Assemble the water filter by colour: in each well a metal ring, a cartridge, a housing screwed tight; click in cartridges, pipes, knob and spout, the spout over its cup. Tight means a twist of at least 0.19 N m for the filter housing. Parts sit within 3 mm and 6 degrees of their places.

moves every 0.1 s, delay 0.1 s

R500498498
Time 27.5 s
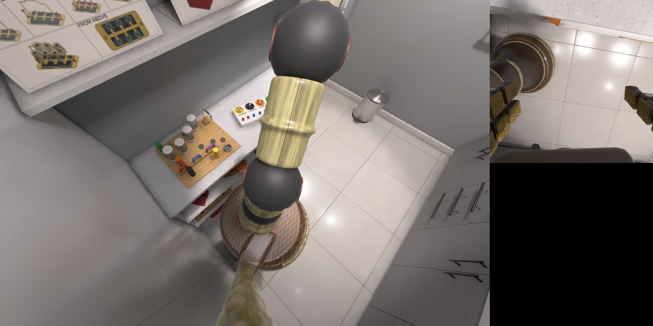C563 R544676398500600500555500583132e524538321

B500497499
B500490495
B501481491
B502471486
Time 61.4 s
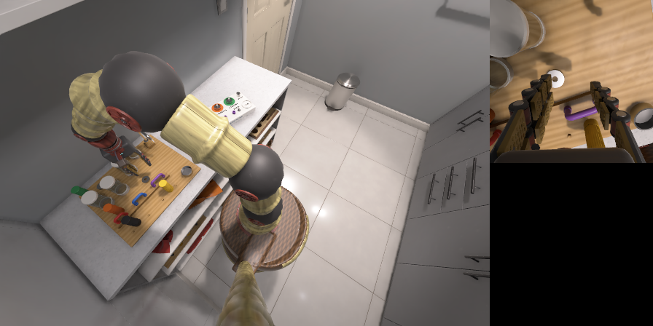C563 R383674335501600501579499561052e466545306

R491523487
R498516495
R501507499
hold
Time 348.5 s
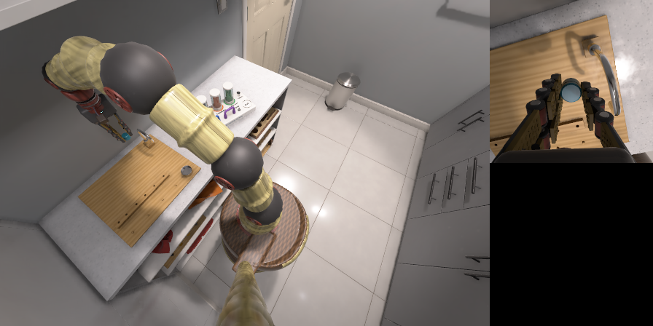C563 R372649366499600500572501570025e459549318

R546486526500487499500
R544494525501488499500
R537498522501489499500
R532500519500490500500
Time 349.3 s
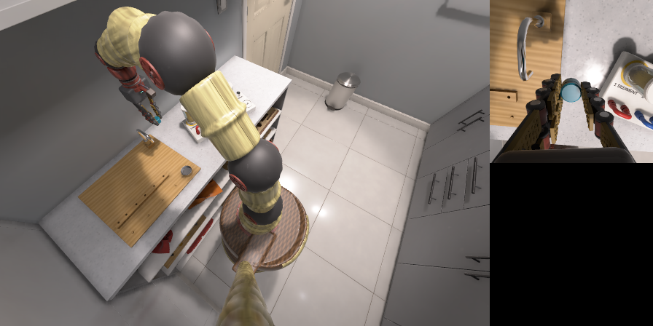C563 R404646385499600500541501591025e478540320

R549505529501483500500
R549505528500483499500
R549506528500483499500
R549507528501483499500
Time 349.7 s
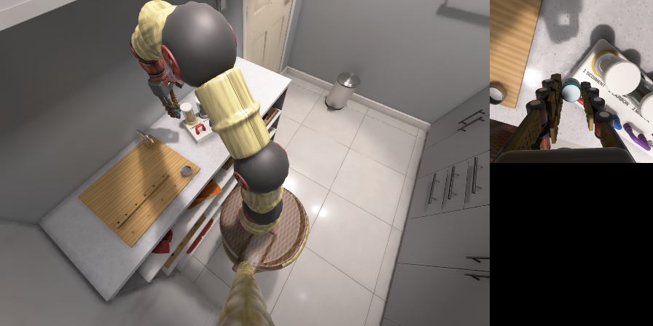C563 R424649397499600499517501599025e485539323

R549506527501483500500
R549506527501483500500
R548508527501483499500
R548509527501483499500
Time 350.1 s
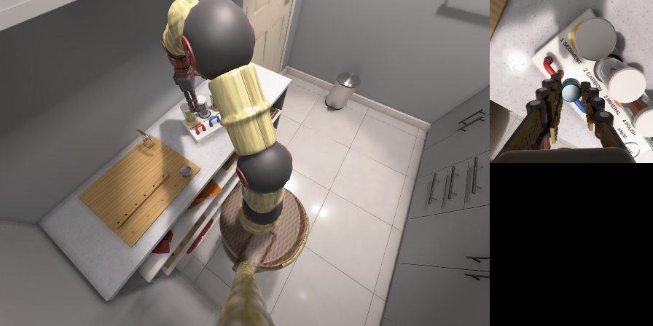C563 R444652409499600500493500600025e492539326

R548510527500483499500
R548510527500484499500
R548509527501484499500
R547509526501483500500
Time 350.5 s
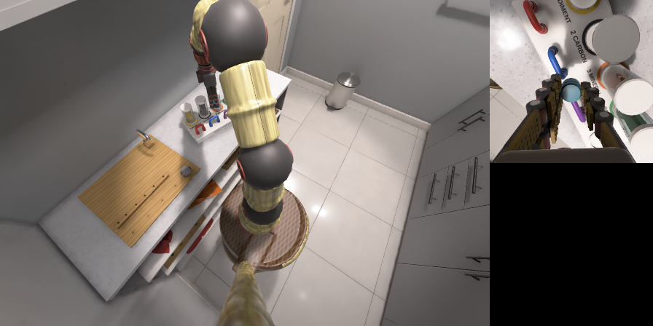C563 R463657421499600499469501595025e497541333

R547509526501483500500
R545509525501483499500
R538509521501485499500
R529508516501487499500
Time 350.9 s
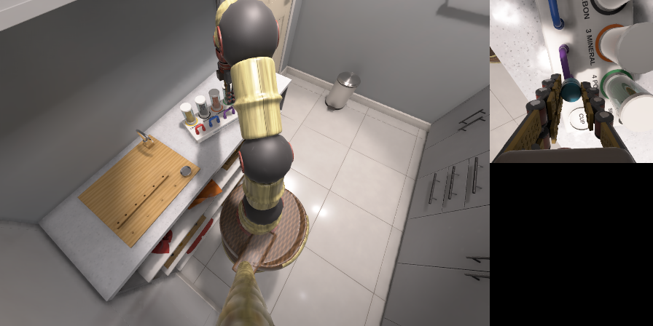C563 R482661432499600499447500585025e503544340

R521509511501492500500
R516511508501496500500
R510518504
R504524501
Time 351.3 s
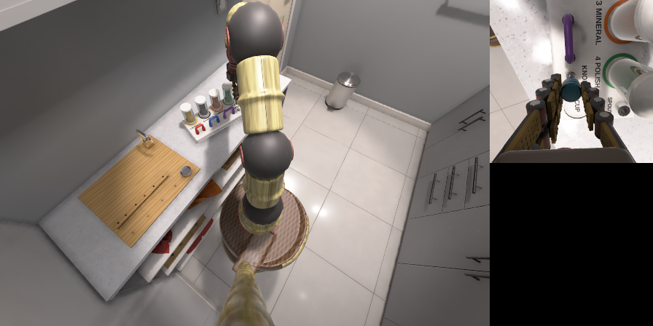C563 R491667437499600500438500579025e506547345

R500522499
R500516499
R500507498
hold
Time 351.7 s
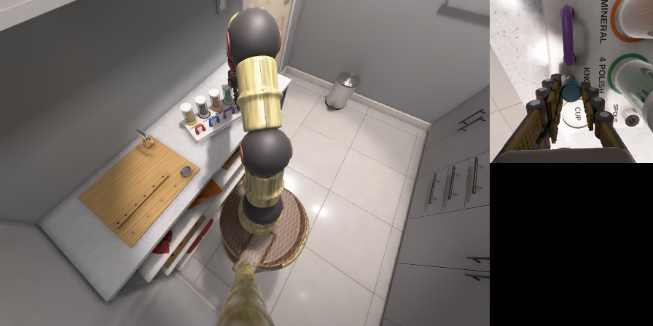C563 R491675437500600500439500579025e506551349

hold
hold
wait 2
R500498498
R499498498
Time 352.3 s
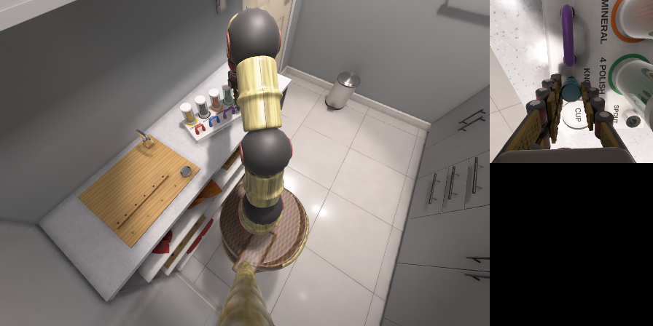C563 R491676437499600500439500579025e506551349

hold
R500498498
hold
hold
R501501499
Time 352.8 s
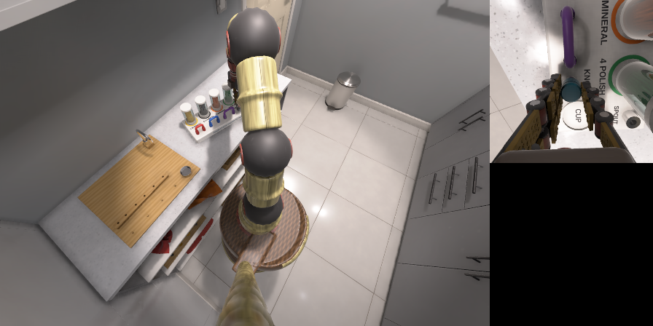C563 R491676437499600500439500579025e506551349

R501504499
R501506499
R500505499
R500504498
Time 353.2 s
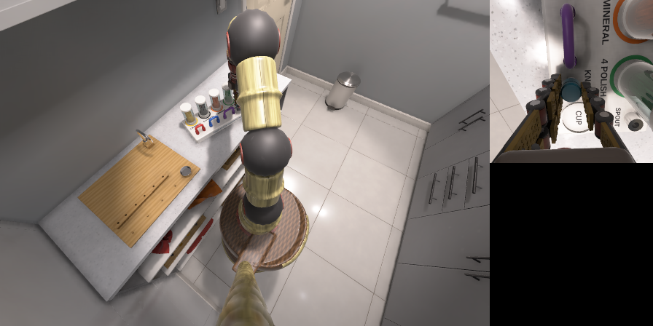C563 R491678437499600500439500579025e506551350

R500503498
hold
hold
hold
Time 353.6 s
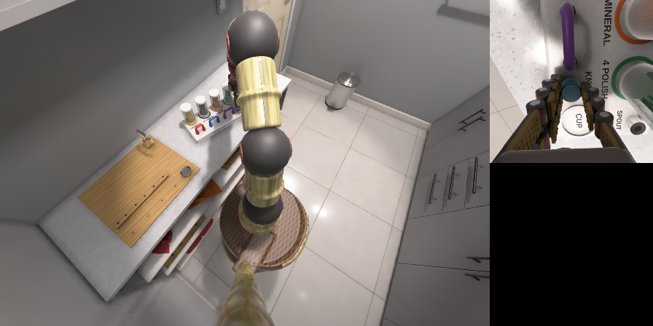C563 R491680437499600500439500579025e505552350

R501502499
R501506499
R500509499
R500509498501500500500
R500513498
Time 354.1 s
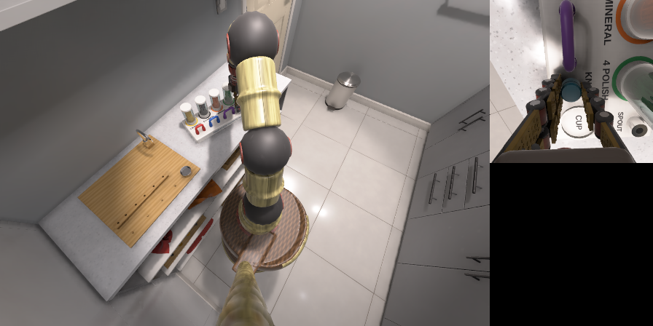C563 R491681438499600500439499579025e505553352

R500516498
R500517498
R500516498
R501511498
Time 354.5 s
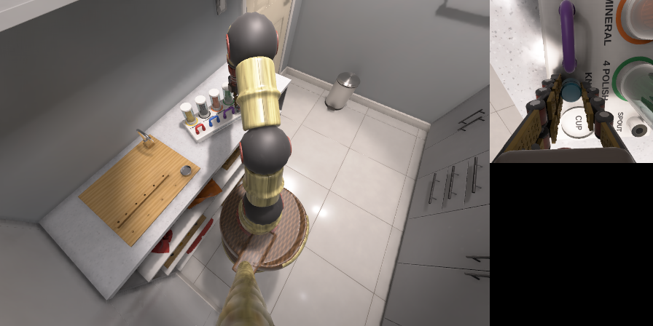C563 R490681439499600502439498579025e505553354

R501505498
R501501498
R501497498
R500496498
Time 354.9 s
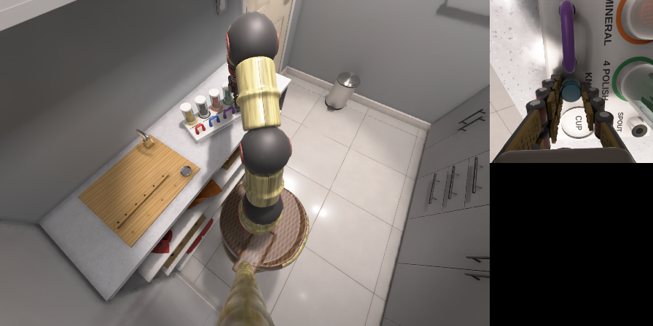C563 R491681438499600501439499579025e505553352

hold
hold
R501497499500500499517
R501499498
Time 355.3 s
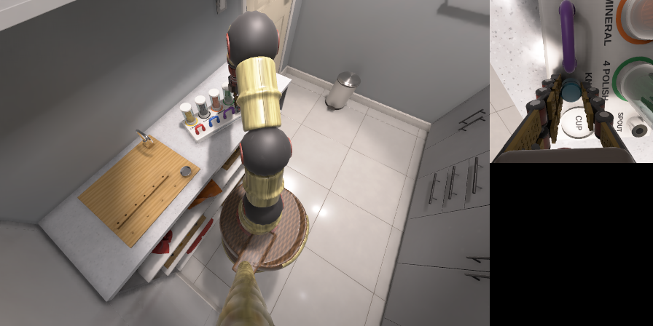C563 R491681437499600501439499579025e505552350

Re499509502
R501499499499500500500
hold
hold
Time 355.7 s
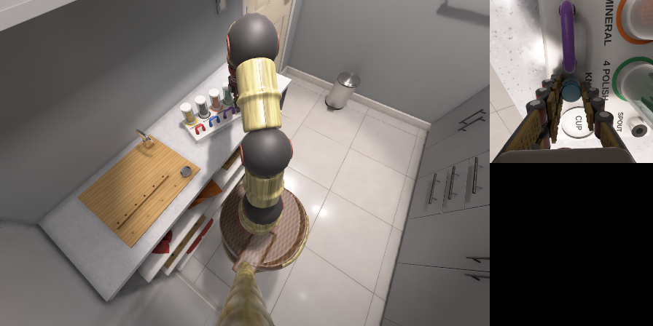C563 R491681437499600501439498579025e506553350

hold
R500499498
hold
hold
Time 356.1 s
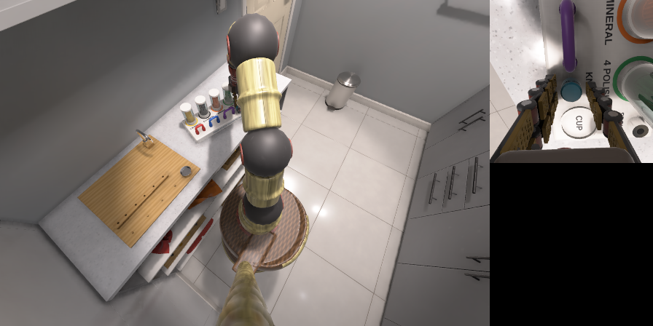C563 R491682437500600501439499579043e505553351

R500498499
hold
R500494499
R500487499
R500475498
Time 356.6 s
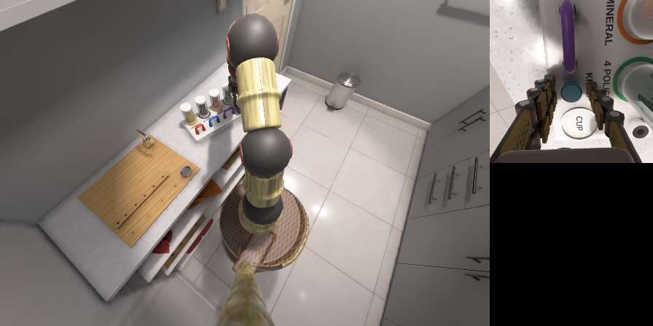C563 R491681437500600501439499579042e505553350

R501464498
R501457499
R500456499
R498465495500500500529
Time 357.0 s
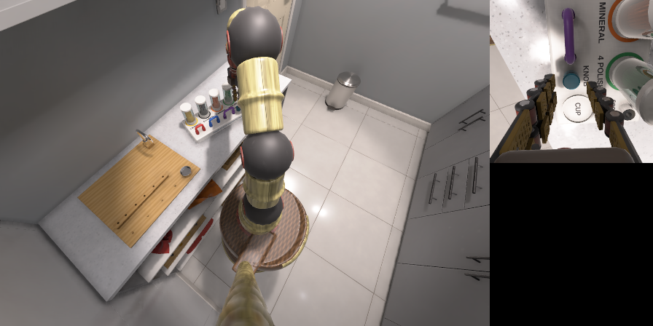C563 R491668437500600501439499579042e506548345

R494475490
R488487479
R480495468
R474501458
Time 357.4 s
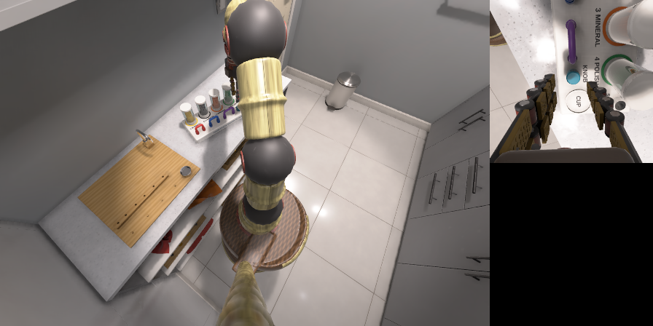C563 R488658433500600501439499579045e506544339

R471504453
R470506452499500500500
R470507451
R470507452
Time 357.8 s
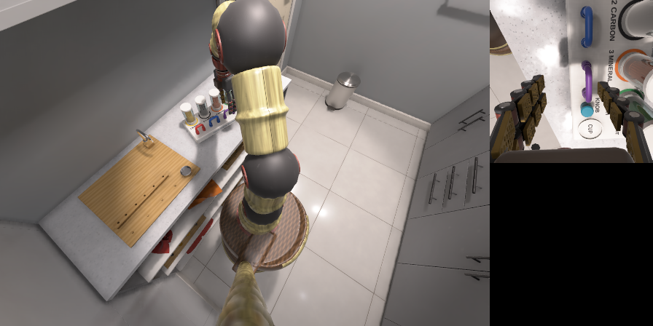C563 R477660416500600501439499579071e503539327

R470508451
R469507452
R469507452
R470507451
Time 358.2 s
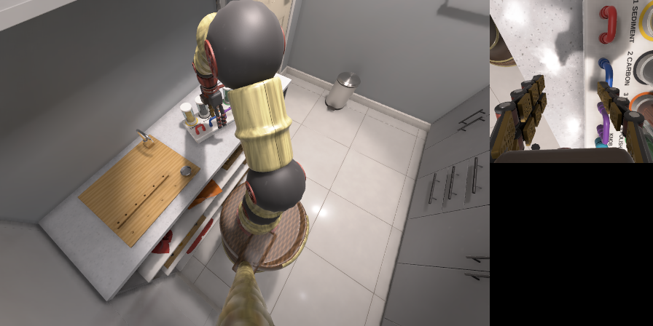C563 R464663396500600501439499579071e502536316

R470507451
R470507452
R469507452
R469507452
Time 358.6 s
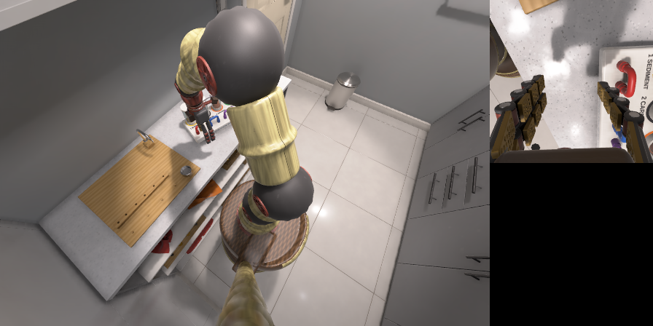C563 R452667376500600501439499579071e501535308

R470507452499500500500
R470508453
R470508453
R472509456
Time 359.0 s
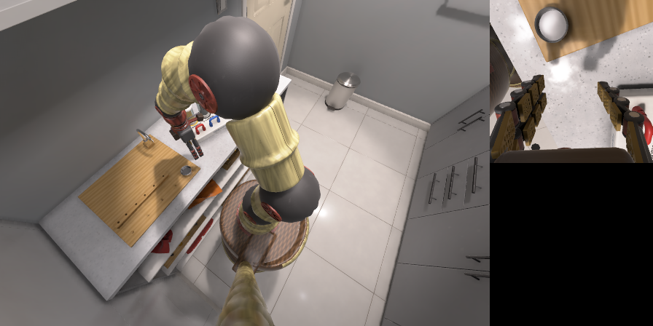C563 R439671357501600501439500579071e499535302

R475512461
R482514472
R490514485
R497510495
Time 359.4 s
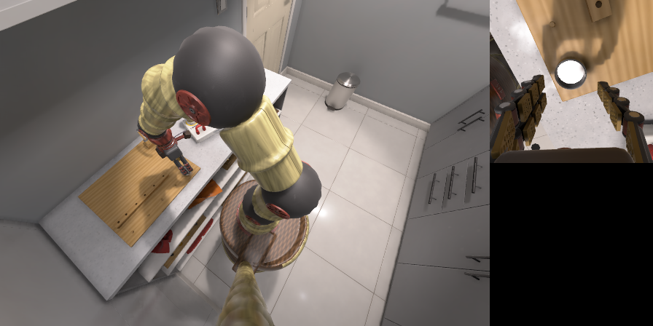C563 R429676341501600501439500579071e494536300

hold
R501499500499500501500
R501498500
hold
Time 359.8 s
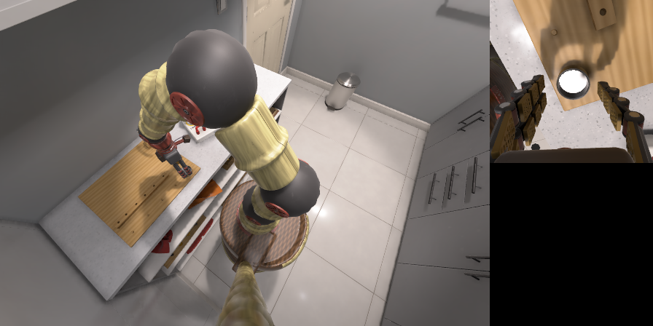C563 R428679339501600500439500579071e492537301

R501502502
R502507503
R503513504
R503518503500500501500
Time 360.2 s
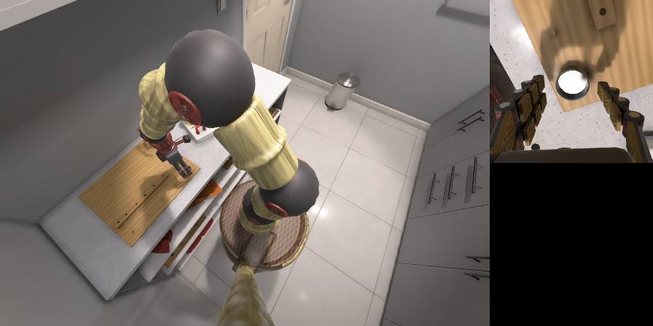C563 R428680340501600500439500579071e491537302

R502519502500500501477
R502515501
R501508501
hold
